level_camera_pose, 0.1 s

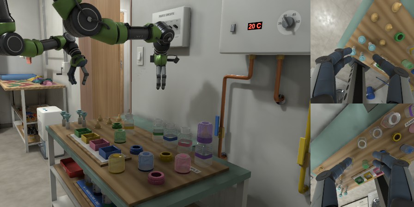R 23 121 1128, 0 100 0, 10 0 -100, 48, tips 0 -34 146, 12 32 147, -12 32 147. L -429 142 1393, 0 100 0, 92 0 -39, 49, tips 0 34 145, 12 -32 147, -12 -32 147. Base. Camera 400, 0 18 98, 100 -2 0
R506530532500600500510500400048t500500500i500500500m500500500 L393536598500600500592500461049t500500500i500500500m500500500 B500500500

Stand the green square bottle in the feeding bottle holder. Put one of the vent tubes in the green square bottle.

R506538532500600500510500400049t500499500 L393543598500600500592500461048
